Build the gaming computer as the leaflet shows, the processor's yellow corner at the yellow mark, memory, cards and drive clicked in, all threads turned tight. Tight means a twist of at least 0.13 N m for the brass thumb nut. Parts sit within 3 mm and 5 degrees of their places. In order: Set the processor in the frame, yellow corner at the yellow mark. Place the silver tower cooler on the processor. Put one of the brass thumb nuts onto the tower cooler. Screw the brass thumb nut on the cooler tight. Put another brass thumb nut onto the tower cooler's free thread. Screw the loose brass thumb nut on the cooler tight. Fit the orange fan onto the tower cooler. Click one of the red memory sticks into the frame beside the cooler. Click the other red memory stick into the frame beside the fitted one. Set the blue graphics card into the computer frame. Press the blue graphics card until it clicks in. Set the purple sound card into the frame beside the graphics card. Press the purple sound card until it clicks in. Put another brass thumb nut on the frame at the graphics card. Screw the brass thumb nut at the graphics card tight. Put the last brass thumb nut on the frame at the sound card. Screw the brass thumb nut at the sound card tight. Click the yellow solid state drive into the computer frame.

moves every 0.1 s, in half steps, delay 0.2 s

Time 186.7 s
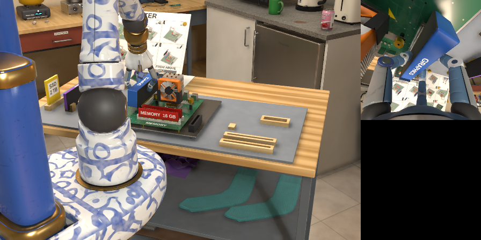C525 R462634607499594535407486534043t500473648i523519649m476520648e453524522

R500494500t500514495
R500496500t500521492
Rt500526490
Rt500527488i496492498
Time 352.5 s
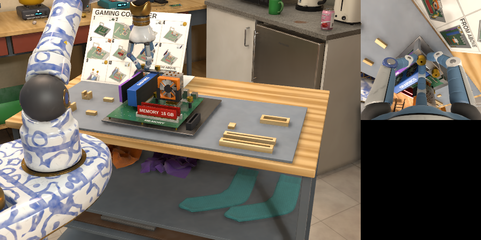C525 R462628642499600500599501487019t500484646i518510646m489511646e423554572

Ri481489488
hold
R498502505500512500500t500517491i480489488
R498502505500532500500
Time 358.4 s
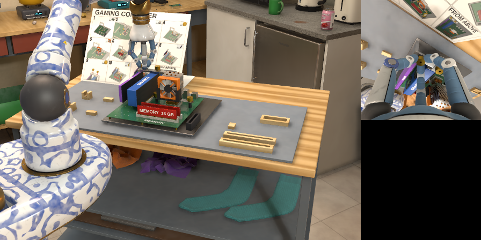C525 R462627643500600500594500466013t500485646i512508646m488507647e422555573

R498498501500504500500
R498498501500522500500
R497498499500542500500
R498498501500552500500
R498498501500552500500
R500498500500534500500i478491487m517484487
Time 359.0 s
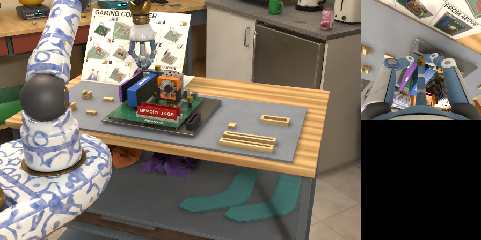C525 R462627643500600500585500448013t500486646i514506647m489509646e422555573

hold
Ri476493486m516482487
hold
R501498502500506500500
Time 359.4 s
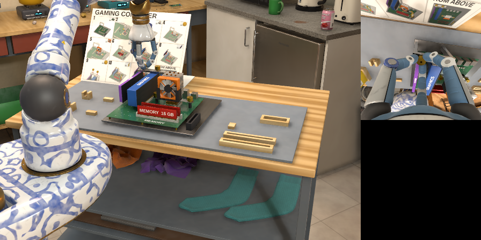C525 R461627643499600499574500433014t500486646i515505647m490510646e421556573

R501498502500526500500i475494486m515482487
R501498502502544499500
R500498500502534499500
Ri474496486m517485487
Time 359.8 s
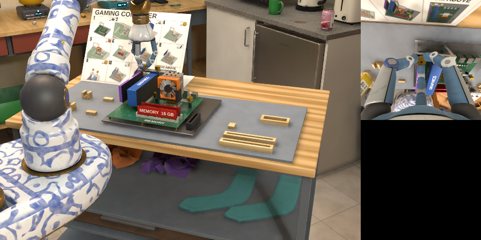C525 R461627643499600500562500422013t500486646i515504647m488507646e421556574

hold
hold
Rt501519489i468494481m524480481
R500500500500506500500t501521488i467494479m525479479
R499498498500530500500t501521488m526479479
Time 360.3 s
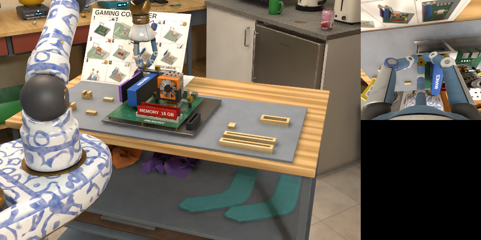C525 R462627643500600500557500418013t500486646i514504646m488507646e420556574

R499498498500550500500t501520488i467494479
R499498498500538500500
R499498498500516500500t501520488i465497478m524476478
hold
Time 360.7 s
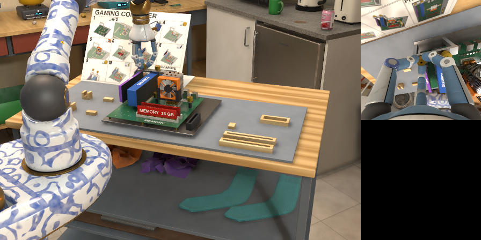C525 R462627643499600500538500407012t500487645i514502646m489510646e420556574

Rt501519488i464499478m523474478
Rt501515492i471497484m521482484
Rt500505498i491498496m507492496
Rt500499500i501500500m499500500
Rt500499500i501501500
Rt500499500i500502500m498501500
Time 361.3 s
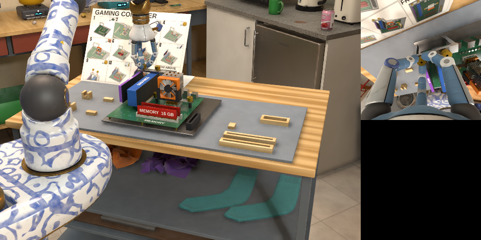C525 R461627643499600500535500406016t500485646i517501647m489511647e420557574

Rt500498500i500502500m498501500
Rt500494500i504506500m494502500
Rt500493500i505508499m493501500
Ri503508500m494500500
Rt500498501i501505500
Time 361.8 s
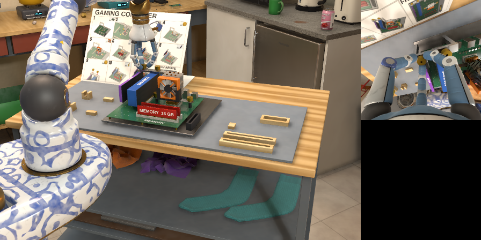C525 R461627643499600500535500406026t500480646i520507646m484513647e420557574

Ri499502501
Ri499501500
R502498499
R502490499m500499500
R500478500
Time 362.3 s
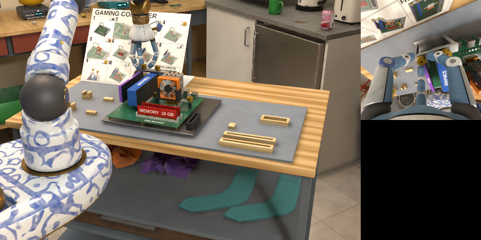C525 R462627643499600500535500406030t500477647i520511646m480512647e420557574

R500472500
R499472498
R500482500
hold
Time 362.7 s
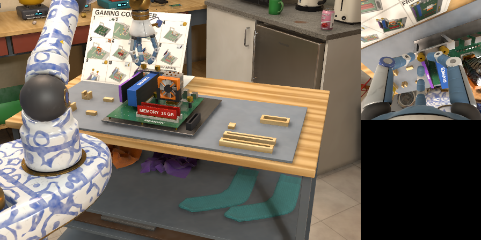C525 R462623643499600500535500406030t500477647i520512646m480511647e420556574

R500500500
hold
R496498497t500497500i502501500m498501500
R486498494502494499500t500495500i503502500m496502500
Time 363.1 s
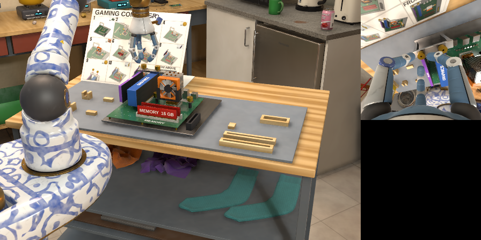C525 R461621643499600500535500406030t500477647i520512646m480511647e420555573

R466496490504488498500t500496500i503502500
R434490480508480498500e436452463
R407486471512472496500
R391484466512464494500
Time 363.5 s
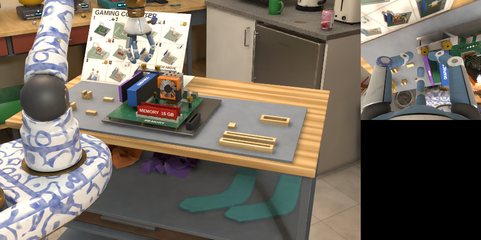C525 R456621642500600502540502408037t500473647i523513646m477513647e417552571

R382484464513462491500
R381486464513462491500
R380484463512462489500
R381484464510462488500
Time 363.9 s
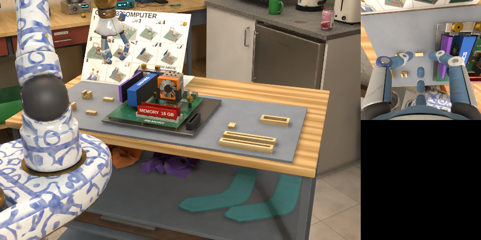C525 R433617635504599513562508422038t500473647i523514646m476513647e401538557

R378486464510462488500
R379486465512462487500
R381488464512462487500
R391508468509466486500e472490449
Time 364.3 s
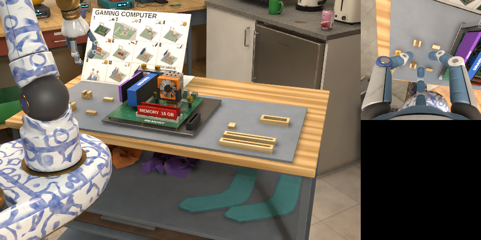C525 R404614626508597525584507446038t500473647i523514646m476513647e391527534

R406530474507472487500e463502467
R440550484504482491500
R476556492
R495538498
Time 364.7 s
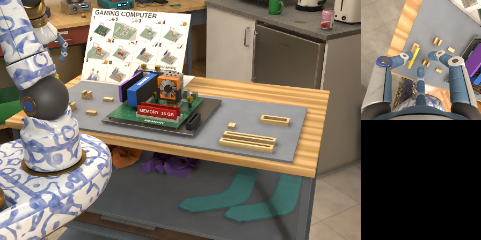C525 R385619621511594532594501465038t500473647i523514646m476513647e385526527

hold
hold
R502500499
R502504499
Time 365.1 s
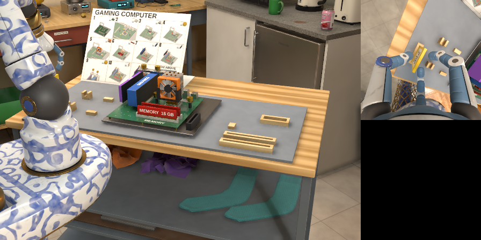C525 R384624620511594532594501465038t500473647i523514646m476513647e383527528

R501516497
R501530493
R501536493
R501532497
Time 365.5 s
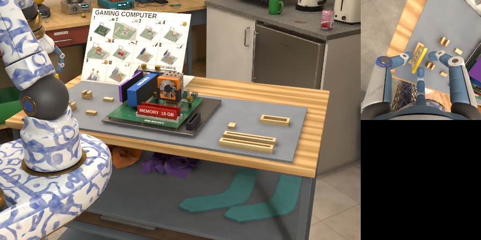C525 R385626620510594532594502465038t500473647i523514646m476513647e383528528

R500520500
hold
hold
hold
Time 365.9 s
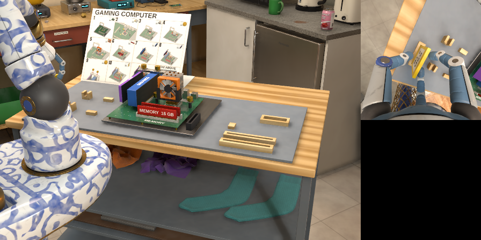C525 R385632619511594532594501465038t500473647i523514646m476513647e381529530

Rt500506500i496498500m505498500
hold
Rt500506500i496498500m505498500
Rt500506500i496497500m505497500
Rt500506500i496497500m504497500
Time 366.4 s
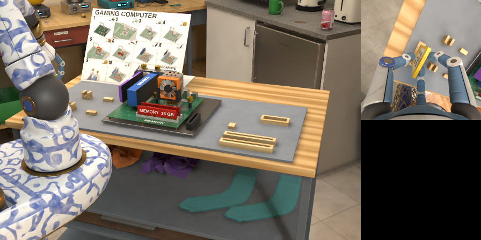C525 R385632619510594532594502465029t500479647i520512646m481512647e381529530

Rt500506500i496497500m504497500
Rt500506500i496498500m505497500
Rt500506500i496498500m505497500
Rt500506500i496498500m505497500
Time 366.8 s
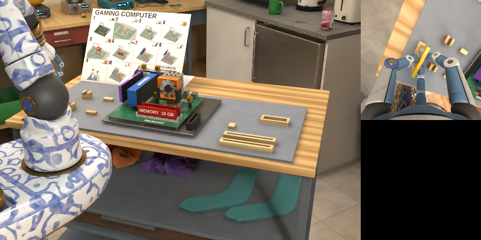C525 R385632619510594532594502465016t500486647i515509647m486508647e381529530

Rt500500499i496497500m506496499
Ri500499500m506495499
Rm507495499
Rm506495499
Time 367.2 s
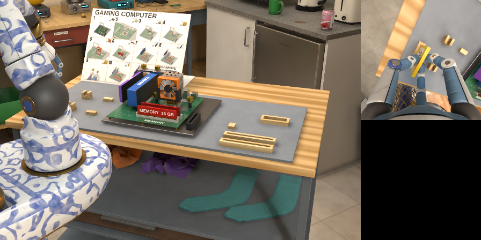C525 R385632619510594532594502465011t500486647i512507647m490507648e381529530

Rt500509496i490495495m510493493
Rt500522488i474485482m525485479
Rt500533477i464479466m535478462
Rt500534474i465479464m534477460
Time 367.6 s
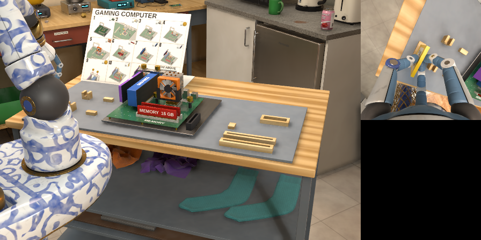C525 R385632619510594532594501465005t500487647i509506645m495505646e381529530

hold
Rt500533475m534477460
hold
hold
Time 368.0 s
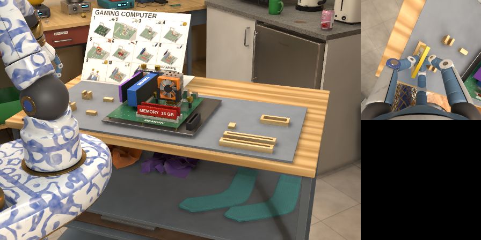C525 R385632619511594532594501465001t500489646i507505644m497505645e381529531

R500474500
R502446499
R507422496
R517412494
R536416486
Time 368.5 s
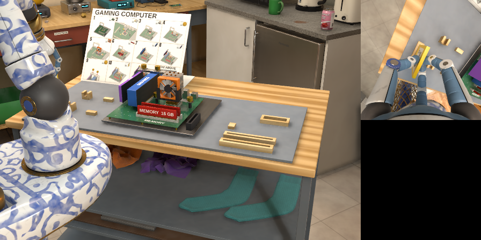C525 R385623619510594532594502465001t500489646i507505644m497506645e384526527

R555430476499502498500
R572456470
R583478464
R591492462
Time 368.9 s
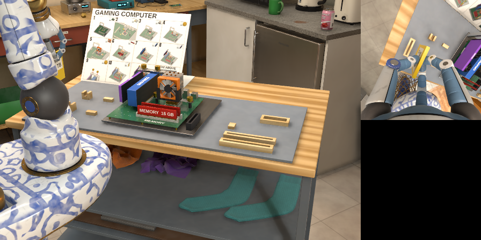C525 R394608616511594532594501465001t500489646i507505644m497506645e393521520

R592498460
R590502461498502501500
R590502461
R589500463
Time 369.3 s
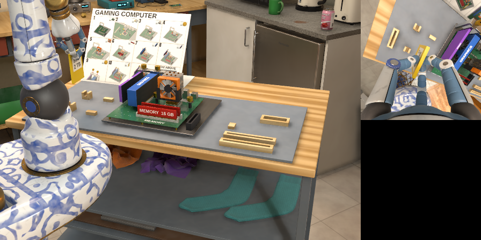C525 R415607607510594532593502464001t500489645i507505644m497506645e414517511

R588500462e585506461
R590500461e580510459
R590500461e566512457
R588500462e552514457
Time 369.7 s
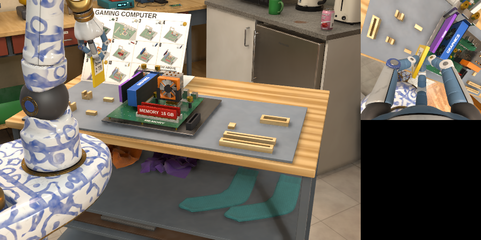C525 R434607599510594532593502464001t500489645i507505644m497506645e433518503

R588500462e548516457
R589500463e543516460
R591500462499502498500e538516460
R588500462e535518462
